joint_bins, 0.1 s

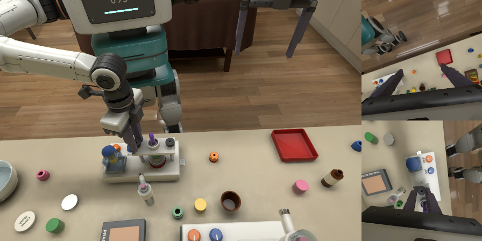R joints 98 18 -105 94 -83 77 -163, 445 -40 162, 0 0 -100, -85 53 0, 27. L joints 126 71 -100 108 109 -109 17, 378 361 362, 0 0 -100, 40 92 0, 128. Torso joints 403. Base. Camera 819 29 663, -64 13 -76, 24 97 -4

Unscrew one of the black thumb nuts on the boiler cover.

128 128 128 128 128 128 128 76 128 128 128 128 128 128 128 255 128 128 128 128
